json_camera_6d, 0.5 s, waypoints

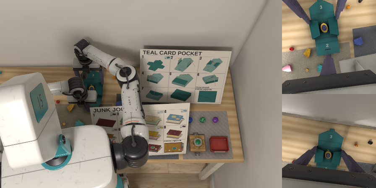R -262 -67 1494, 1 56 83, 100 0 -1, 106. L -261 72 1409, 3 42 91, 100 -1 -3, 0. Base. Camera 2151, -1 -43 -90
{"right": {"position": [-0.262, -0.067, 1.494], "rotation": [0.000, -0.831, 0.556, 1.000, -0.004, -0.007], "gripper": 0.106}, "left": {"position": [-0.261, 0.072, 1.409], "rotation": [0.007, -0.910, 0.416, 0.999, -0.007, -0.031], "gripper": 0.000}, "base": [0.000, 0.000, 0.000]}

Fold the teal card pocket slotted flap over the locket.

{"right": {"position": [-0.262, -0.064, 1.498], "rotation": [0.001, -0.827, 0.562, 1.000, -0.003, -0.006], "gripper": 0.106}, "left": {"position": [-0.265, 0.035, 1.403], "rotation": [-0.002, -0.943, 0.333, 0.988, -0.052, -0.143], "gripper": 0.000}, "base": [0.000, 0.000, 0.000]}
